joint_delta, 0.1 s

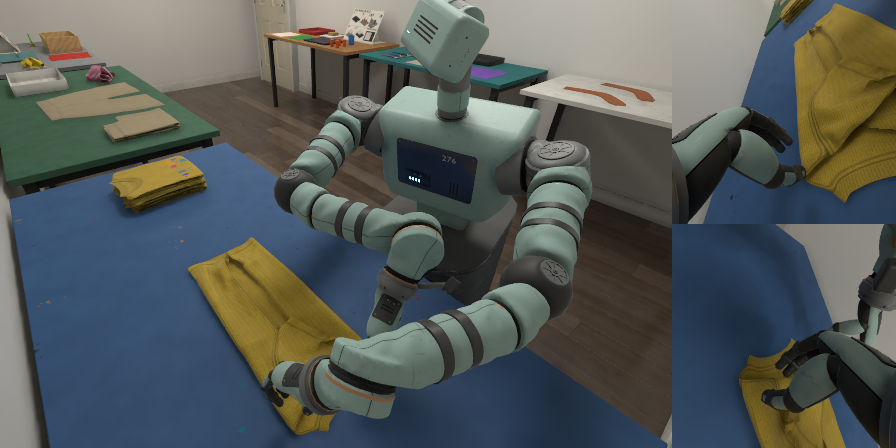R joints 95 13 -66 85 87 -123 115, 525 99 56, -5 -20 -98, 99 13 -8, 29, tips 13 19 105, 18 60 105, 3 61 105. L joints 90 31 -52 44 127 -83 -31, 676 55 59, -2 -7 -100, -18 98 -6, 28, tips 13 -19 104, 18 -60 105, 3 -60 105. Torso joints 150. Base. Camera 870 278 582, -65 -50 -57, -61 80 0

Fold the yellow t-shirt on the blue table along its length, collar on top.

R487501497506475518496499t499500500i500500500m500499500 L512469503442508465451499t500500500i500500500m500500500 B500500500
